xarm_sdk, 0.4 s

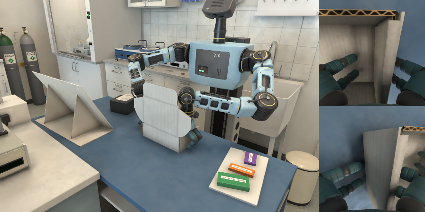R 475 -81 889, -1 43 -91, 0 91 43, 34, tips 19 -25 109, 19 25 109, -19 24 108, -19 -25 109. L 480 111 890, 0 3 -100, 1 100 3, 51, tips 19 33 116, 19 -34 117, -19 -34 117, -19 33 116. Base. Camera 1176 581 1407, -69 -62 -38, -67 74 1
right.set_servo_cartesian([475.4, -80.9, 889.0, 154.8, -0.4, 180.0])
right.set_gripper_position(256)
right.move_thumb(18.5, -25.0, 109.3)
right.move_index(18.6, 24.9, 109.0)
right.move_middle(-18.6, 24.2, 108.3)
right.move_ring(-18.6, -25.1, 109.4)
left.set_servo_cartesian([479.9, 110.5, 890.2, 178.1, 0.0, 179.6])
left.set_gripper_position(385)
left.move_thumb(18.6, 32.5, 115.9)
left.move_index(18.6, -34.2, 117.1)
left.move_middle(-18.6, -34.1, 117.0)
left.move_ring(-18.6, 32.9, 116.2)
base.move(0.0, 0.0, 0.0)

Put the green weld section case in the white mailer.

right.set_servo_cartesian([473.9, -88.1, 959.6, 169.0, 0.0, 179.9])
right.set_gripper_position(262)
right.move_index(18.6, 24.8, 110.0)
right.move_middle(-18.6, 25.2, 109.3)
right.move_ring(-18.6, -25.1, 110.3)
left.set_servo_cartesian([476.5, 123.8, 958.1, 176.6, 0.6, 180.1])
left.set_gripper_position(377)
left.move_thumb(18.5, 33.1, 115.8)
left.move_index(18.6, -33.2, 116.0)
left.move_middle(-18.6, -33.1, 116.0)
left.move_ring(-18.6, 33.6, 116.0)
